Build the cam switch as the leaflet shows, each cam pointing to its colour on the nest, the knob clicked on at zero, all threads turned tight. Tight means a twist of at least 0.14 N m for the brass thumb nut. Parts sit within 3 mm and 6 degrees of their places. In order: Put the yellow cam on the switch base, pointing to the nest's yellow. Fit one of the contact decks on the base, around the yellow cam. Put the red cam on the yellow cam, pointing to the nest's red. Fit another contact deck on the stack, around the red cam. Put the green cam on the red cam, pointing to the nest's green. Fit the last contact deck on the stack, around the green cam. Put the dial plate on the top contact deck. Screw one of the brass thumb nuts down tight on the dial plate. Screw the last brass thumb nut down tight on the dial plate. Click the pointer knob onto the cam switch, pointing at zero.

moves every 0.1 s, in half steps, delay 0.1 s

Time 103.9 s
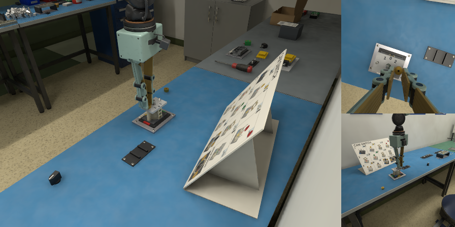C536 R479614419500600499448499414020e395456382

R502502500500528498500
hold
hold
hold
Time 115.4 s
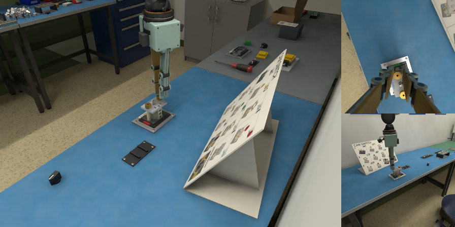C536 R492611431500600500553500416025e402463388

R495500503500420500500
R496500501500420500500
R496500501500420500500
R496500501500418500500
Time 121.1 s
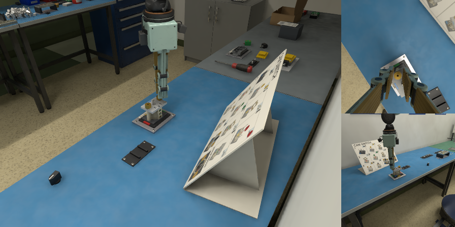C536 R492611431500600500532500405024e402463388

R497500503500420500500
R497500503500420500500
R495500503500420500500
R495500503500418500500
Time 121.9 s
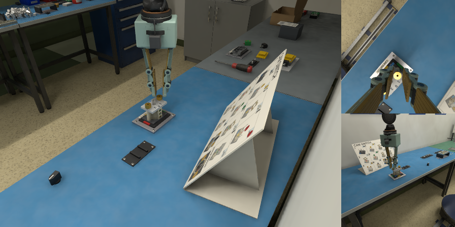C536 R490611432500600500600500501024e401463389

R495500497500420500500
R495500497500418500500
R497502497500420500500
R497504497500426500500
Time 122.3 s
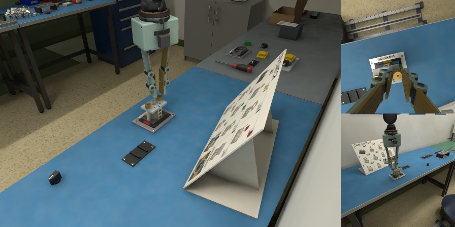C536 R489611432500600500580500560024e400462388

R498508498500454500500
R500510498500484500492
R500508500
R500502500
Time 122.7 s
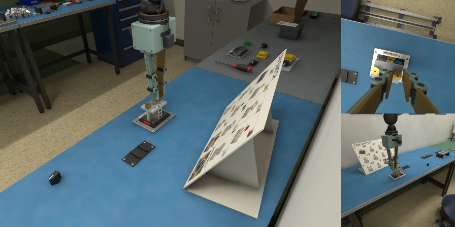C536 R489613431500600500554500584024e400462388

R500500500
hold
R500500500500502500494
hold
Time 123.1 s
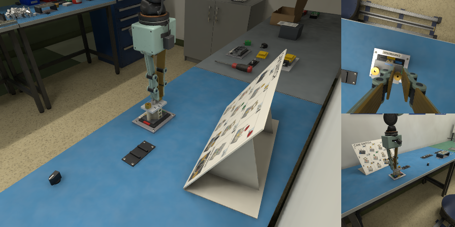C536 R488613431500600500554500584020e400463388

R500500500500500500500
hold
R500500500500506500500
R502500502500534500500
R503502503500564500500
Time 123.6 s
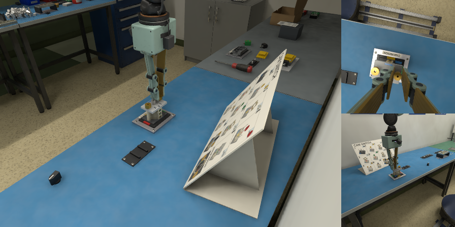C536 R489613431500600500556500583020e400463388

R503502503500578500500
R505502503500582500500
R505502503500582500500
R506502501500580500500
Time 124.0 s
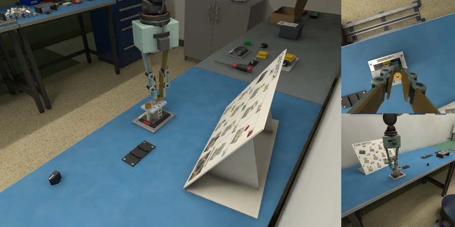C536 R489613432500600500591500541020e401463389

R506502501500580500500
R506502499502580500500
R506502499502580500500
R505502497500580498500
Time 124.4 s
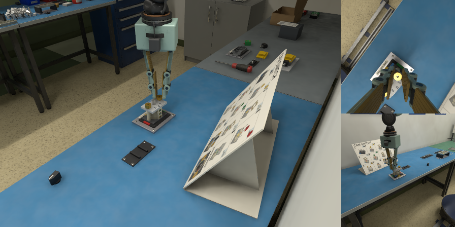C536 R491613432500600500598500480020e402464389

R505502497500580500500
R505502497500580500500
R505502497500580500500
R503502497500580500500
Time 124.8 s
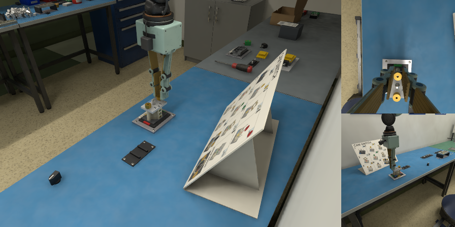C536 R492613432500600500567500426020e402464389

R503502495500580500500
R501502494500580500500
R501502494500580500500
R501502494500580500500
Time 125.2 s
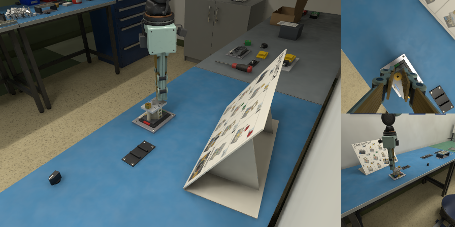C536 R492613431500600500512500401020e403464388

R499502494500582500500
R499502496498582500500
R499502496498574500510
R498502498500544500504
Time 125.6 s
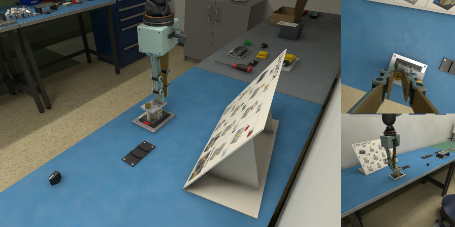C536 R492613429500600500451500413020e402464388

R500502498500516500500
hold
R500498500500492500500
R500490502500464500500
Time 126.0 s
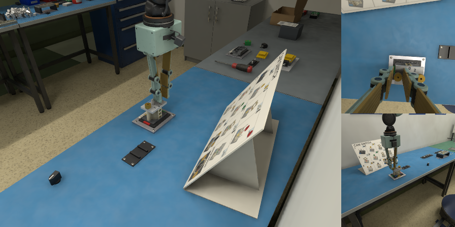C536 R492614429500600500434500425024e402464387

R501484504500434500500
R503488507500420500500
R501496506500418500500
R501500506498418500500
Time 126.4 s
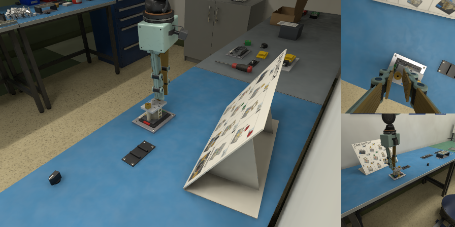C536 R492611430500600500471500404024e402463387

R499500506498420500500
R499500506500420500500
R499500504500420500500
R497500503500420500500
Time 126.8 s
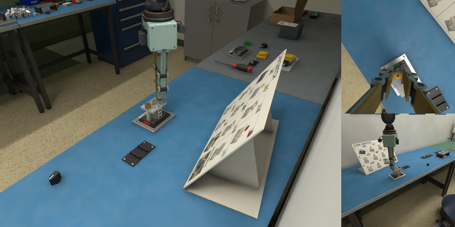C536 R492611431500600500533500406024e402464388

R497500503500420500500
R497500503500420500500
R495500503500420500500
R493500503500420500500
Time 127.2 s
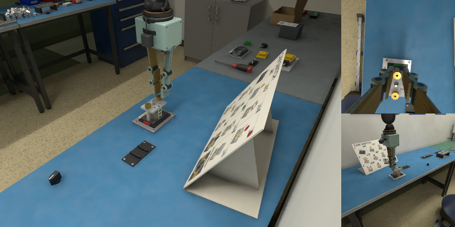C536 R491611432500600500582500442024e401463389

R494498501500420500500
R496500501500420500500
R496500499500420500500
R494500499500420500500
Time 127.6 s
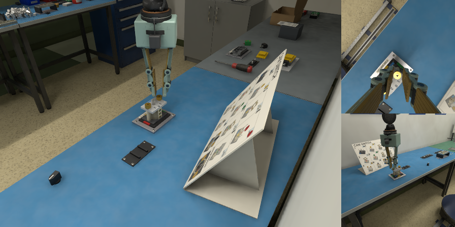C536 R490611432500600500600500501024e401463389

R494500499500420500500
R495500497500420500500
R497502495500420500500
R497504495500426500500
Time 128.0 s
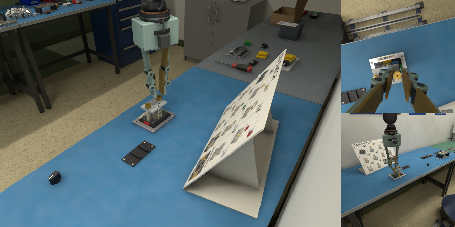C536 R489611432500600500581500559024e400462388

R498510500500454500500
R500512500500484500492
R500508500
hold
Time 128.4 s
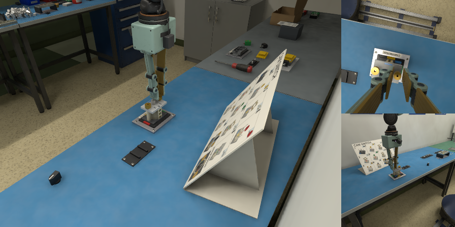C536 R489613431500600500554500584024e400462388

hold
hold
hold
R500500500500506500495
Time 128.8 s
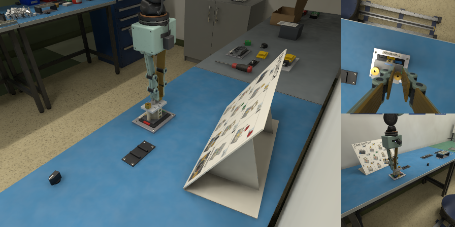C536 R489614431500600500554500584020e400463389

R502500502500534500500
R503500503500566500500
R503502503500580500500
R505502503500580500500
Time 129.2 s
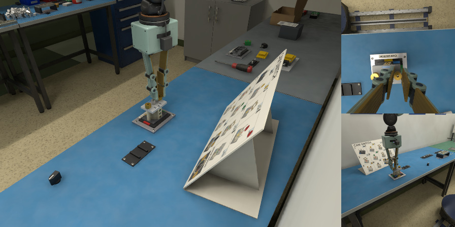C536 R489614432500600500579500561020e401463389

R505502503500580500500
R506502501502580500500
R506500501502580500500
R506502499500580500500
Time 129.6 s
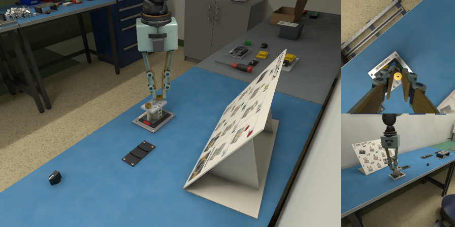C536 R490614432500600500600500503020e402464389

R506502499500580500500
R506500499500580498500
R507500497500582498500
R505502497500580500500
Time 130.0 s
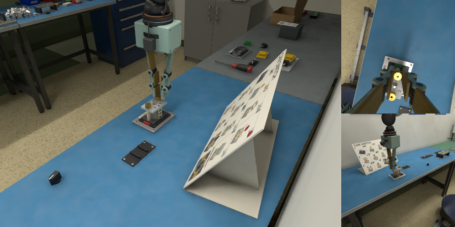C536 R491614432500600500583500444020e402464389

R505502495500580500500
R505500495500580500500
R503500495498580500500
R503500495498580500500
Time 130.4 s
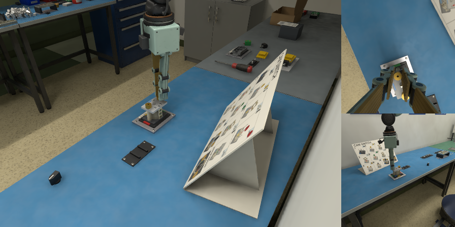C536 R492614431500600501534501406020e403464388

R501502494498580498500
R501502494500580498500
R499502494500580500500
R499502494500582502500
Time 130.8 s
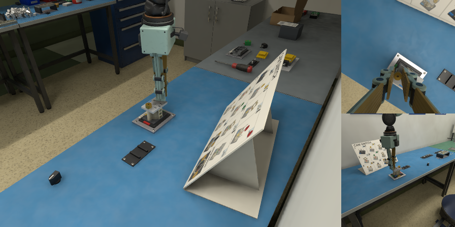C536 R492614430501600500473501404020e402464388

R497502495500576500510
R497502497498546500505
hold
hold
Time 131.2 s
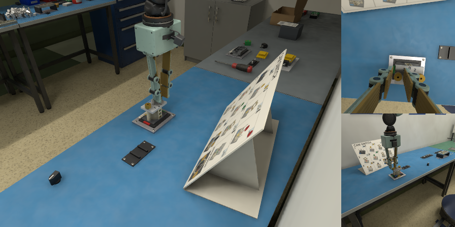C536 R492614429500600500434500425030e402464387

hold
hold
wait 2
R502490502500466500500
R503482505500430500500
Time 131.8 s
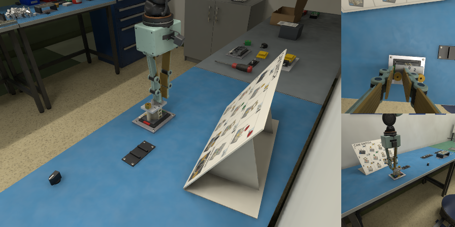C536 R492614429500600499435500424025e402464388

R503486505500418500500
R503496505500420500500
R501500506500420500500
R499500506500420500500
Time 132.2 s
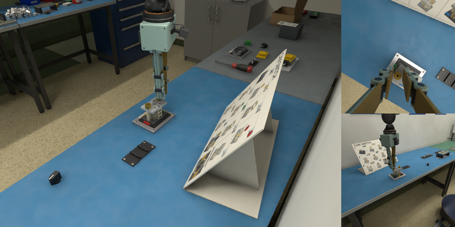C536 R492611430500600500486500401025e402463388

R499500506500420500500
R499500504500420500500
R497500503500420500500
R497500505500418500500
